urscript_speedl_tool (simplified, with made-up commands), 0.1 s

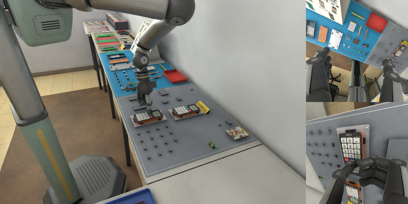R -23 513 695, 13 94 -32, -34 34 88, 0, tips 0 0 144, 23 11 108, 0 11 109, -23 11 108. L -60 126 1158, 0 100 0, 65 0 -76, 126, tips 0 76 145, 23 -74 147, 0 -74 147, -23 -74 147. Base. Camera 557, 0 56 83, 100 0 0

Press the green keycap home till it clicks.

right: speedl(in_tool([0.002, 0.005, 0.005, 0.00, 0.00, 0.00]), a=5)
right: rq_move(255)
right: set_thumb([0.000, 0.000, 0.000])
right: set_index([0.000, 0.000, 0.000])
right: set_middle([0.000, 0.000, 0.000])
right: set_ring([0.000, 0.000, 0.000])
left: speedl(in_tool([-0.002, -0.004, 0.000, 0.00, 0.00, 0.00]), a=5)
left: rq_move(0)
left: set_thumb([0.000, 0.000, 0.000])
left: set_index([0.000, 0.000, 0.000])
left: set_middle([0.000, 0.000, 0.000])
left: set_ring([0.000, 0.000, 0.000])
set_base([0.000, 0.000, 0.00])
